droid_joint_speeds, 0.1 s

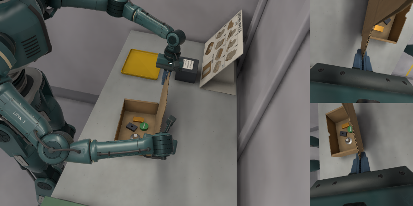R joints 56 27 -40 54 82 -91 -72, 576 -193 168, -6 58 -81, 99 -4 -10, 2. L joints 78 21 -86 52 95 -82 -62, 584 142 169, -11 -21 -97, -99 3 10, 2. Torso joints 494. Base. Camera 552 -803 1016, 0 69 -72, 99 9 8

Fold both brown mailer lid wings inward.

[-0.50, 0.38, 0.16, 1.11, -0.15, 0.44, 1.05, 1.00, -0.04, 0.37, 0.00, 0.80, -0.19, 0.26, 1.12, 1.00, 0.000, 0.000, 0.000, 0.00]
